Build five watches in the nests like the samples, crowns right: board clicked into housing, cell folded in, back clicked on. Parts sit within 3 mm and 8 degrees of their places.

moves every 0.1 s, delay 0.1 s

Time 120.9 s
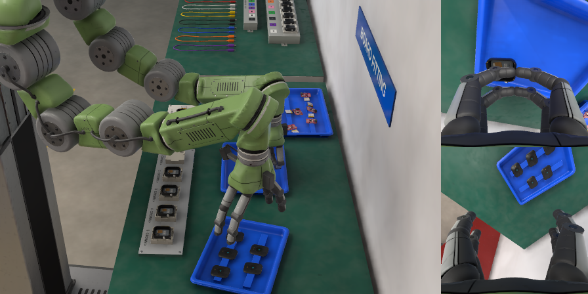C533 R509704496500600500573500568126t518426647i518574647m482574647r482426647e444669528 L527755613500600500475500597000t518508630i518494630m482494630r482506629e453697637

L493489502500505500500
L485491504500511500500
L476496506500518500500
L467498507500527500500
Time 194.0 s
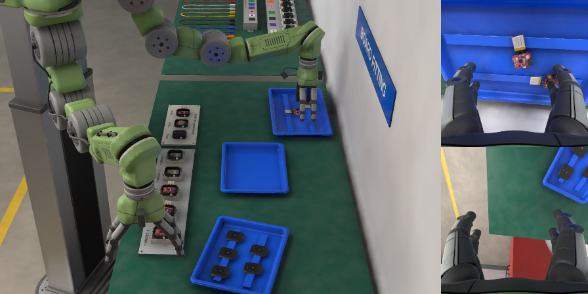C533 R454720490500600500599500513126t518426647i518574647m482574647r482426647e419685553 L563758705500600493499507600126t518574647i518426647m482426647r482573647e486702699

L499493501
L499496500
hold
hold
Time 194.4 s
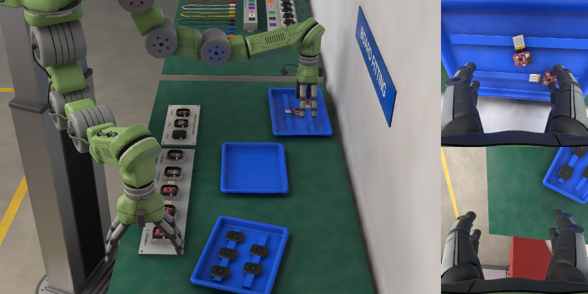C533 R454720490500600500599500513126t518426647i518574647m482574647r482426647e419685553 L563756705500600493499507600126t518574647i518426647m482426647r482574647e486701699

hold
L500499508501500500500t500495500i500505500m500506500r500495500
L502500517502500500500t500489500i500511500m500511500r500489500
L504501527503500500500t500489500i500511500m500511500r500489500
L505502534503500500500t500491499i500510499m500510499r500490499
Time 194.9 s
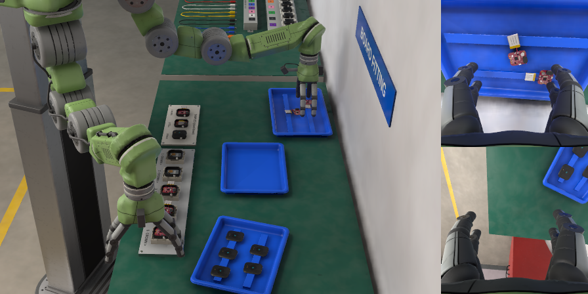C533 R454720490500600500599500513126t518426647i518574647m482574647r482426647e419685553 L564756708500600494499506600120t518568647i518432647m482432647r482568647e487700701

L505502534503500500500t500494499i500510499m500511499r500490499
L504502529503500500500t500495500i500511500m500511500r500489500
L503501521t500494500i500512500m500512500r500488500
L501500512502500499500t500493500i500512498m500513497r500488498
